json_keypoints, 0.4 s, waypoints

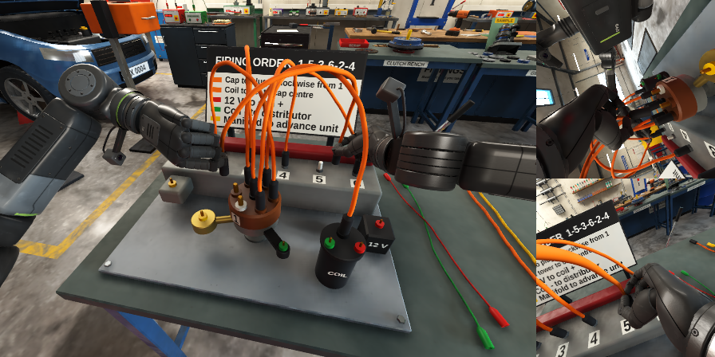R 603 -156 180, 55 62 -57, 74 -67 -1, 0, tips 18 37 106, 19 54 108, 7 45 63, -10 44 56, -22 42 50. L 499 70 233, 35 -85 -38, 93 38 0, 0, tips 18 -37 107, 19 -53 109, 6 -45 62, -10 -43 56, -22 -42 51. Base. Head 0 30. Camera 171 -1 449, 77 0 -64, 0 -100 0
{"right": {"points": [537.0, -229.4, 247.7, 595.3, -148.9, 179.8, 610.2, -162.2, 179.7], "thumb": [18.2, 37.4, 106.2], "index": [18.8, 53.9, 108.1], "middle": [6.7, 45.0, 62.9], "ring": [-10.3, 43.6, 56.1], "little": [-22.1, 42.0, 50.4]}, "left": {"points": [457.0, 172.1, 279.1, 508.2, 73.4, 232.9, 489.7, 65.8, 232.9], "thumb": [18.2, -37.1, 106.7], "index": [19.1, -53.3, 109.2], "middle": [6.3, -44.8, 62.2], "ring": [-9.8, -42.9, 55.8], "little": [-22.2, -42.2, 50.8]}, "base": [0.0, 0.0, 0.000], "head": [-0.002, 0.523]}

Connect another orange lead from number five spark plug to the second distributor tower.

{"right": {"points": [558.6, -204.4, 242.5, 616.7, -123.7, 174.5, 631.7, -137.1, 174.4], "thumb": [20.7, 57.5, 92.7], "index": [23.3, 33.8, 93.1], "middle": [6.7, 45.9, 62.2], "ring": [-10.4, 43.6, 56.1], "little": [-22.2, 41.9, 50.7]}, "left": {"points": [457.5, 173.6, 278.7, 508.6, 74.7, 232.6, 490.1, 67.2, 232.6], "thumb": [19.2, -51.5, 98.4], "index": [21.7, -39.3, 99.1], "middle": [6.2, -44.7, 62.2], "ring": [-9.9, -43.0, 55.3], "little": [-22.1, -42.0, 50.7]}, "base": [0.0, -0.2, 0.000], "head": [-0.004, 0.525]}
